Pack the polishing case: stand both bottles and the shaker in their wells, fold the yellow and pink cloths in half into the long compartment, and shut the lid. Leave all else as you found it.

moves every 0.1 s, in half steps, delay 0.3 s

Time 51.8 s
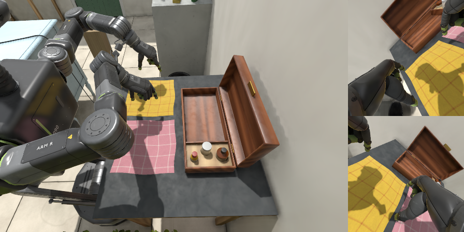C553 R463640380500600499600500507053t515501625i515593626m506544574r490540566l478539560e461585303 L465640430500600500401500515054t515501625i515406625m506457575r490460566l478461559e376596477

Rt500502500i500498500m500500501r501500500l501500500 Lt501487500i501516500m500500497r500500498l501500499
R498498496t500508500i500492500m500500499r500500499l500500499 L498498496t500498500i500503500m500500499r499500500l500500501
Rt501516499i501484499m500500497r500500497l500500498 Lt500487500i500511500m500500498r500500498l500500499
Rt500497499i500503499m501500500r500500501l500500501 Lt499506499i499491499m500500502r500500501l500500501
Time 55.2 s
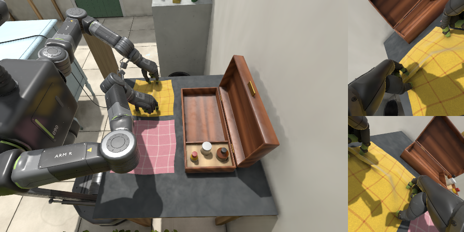C553 R463660380500600500600500510049t515503624i515590625m506544574r490540566l478539560e462605302 L465659430502600500401502511004t521461624i522427628m506457575r490460566l479461560e376597477

Li499515497
Li499516497
Rt507507500i506493500
Rt508522500i506486501 Li499513497
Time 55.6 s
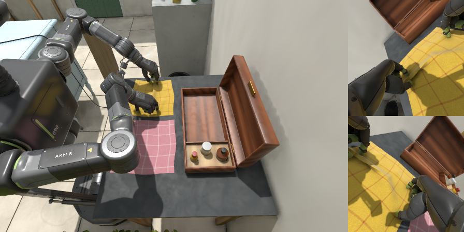C553 R463660380500600500600500510049t515503624i515590625m506544574r490540566l478539560e462605302 L465659430502600500401502512002t520459624i522429628m506457575r490460566l479461560e375597477

Rt507524502i506493503 Li499514496
Rt506523501i504493502
Rt505523500i502492501
Rt505526498i501488500
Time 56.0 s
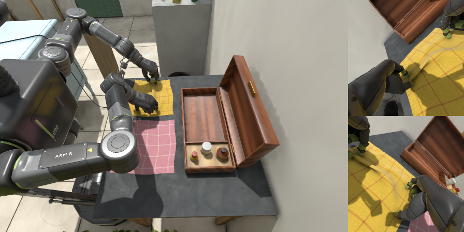C553 R463659380500600500600500510040t518508625i520583626m506544574r490540566l478539560e462605302 L464659430502600500401502511000t520459624i521437627m506457575r490460566l479461560e375597477

Ri500489500
Ri499489499
Ri499488499
Ri499489498
